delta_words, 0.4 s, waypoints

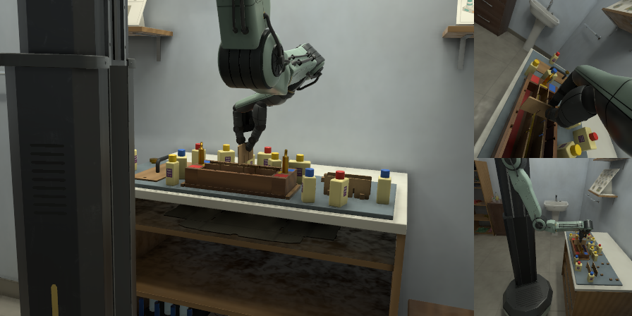R 31 197 1209, -9 99 6, -84 -11 53, 0, tips 20 48 148, 22 65 150, 8 54 76, -13 52 67. Base. Camera 327, 1 19 98, 100 -3 0

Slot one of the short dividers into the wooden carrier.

R right 3 down 9 near 2 tipaway 4 ccw 1 tipleft 2t501512496i502489496m500500500r500500500 B500500500
